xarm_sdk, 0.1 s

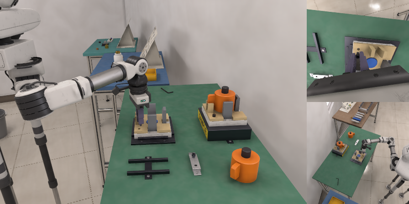R 702 -47 83, 0 0 -100, -44 90 0, 12. Base. Camera 865 -930 559, -11 91 -41, 99 10 -4
arm.set_servo_cartesian([701.9, -46.8, 83.1, 179.9, 0.3, -154.1])
arm.set_gripper_position(92)
base.move(0.0, 0.0, 0.0)

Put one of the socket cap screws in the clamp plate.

arm.set_servo_cartesian([702.2, -46.3, 78.4, 179.7, 0.2, -152.4])
arm.set_gripper_position(2)
base.move(-0.2, -0.1, 0.0)
